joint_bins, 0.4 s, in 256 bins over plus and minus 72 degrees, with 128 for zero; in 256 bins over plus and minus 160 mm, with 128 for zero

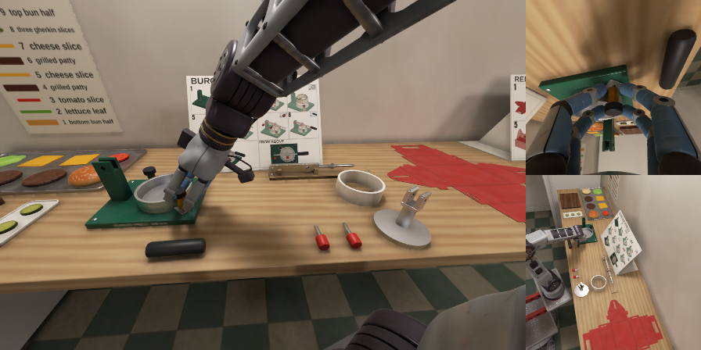R joints -16 -13 129 33 45 -154, 673 199 60, 27 47 -84, -87 50 1, 17, tips 18 -17 147, 18 16 147, -18 19 147, -18 -19 147. Torso joints 176. Base. Head -21 31. Camera 332 158 291, 80 -31 -51, -36 -93 0

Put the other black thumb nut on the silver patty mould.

128 128 129 129 127 127 46 128 125 128 128 131 128 128 131 128 128 125 128 128 128 128 128 128 128
